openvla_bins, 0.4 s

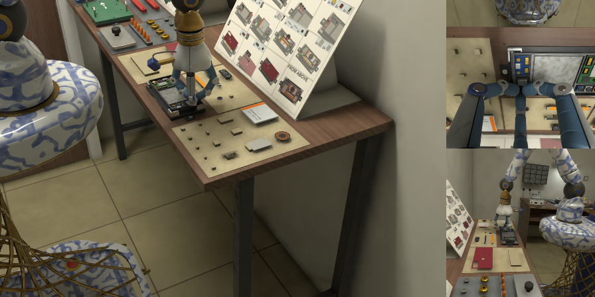R -67 -113 1172, 2 80 59, 5 -59 80, 7, tips 0 -11 133, 10 6 133, -10 6 133. Base. Camera 1436, -2 -80 -60

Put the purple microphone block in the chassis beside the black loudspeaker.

128 128 128 128 128 128 9 128 122 133 137 133 135 119 133 135 128 128 128
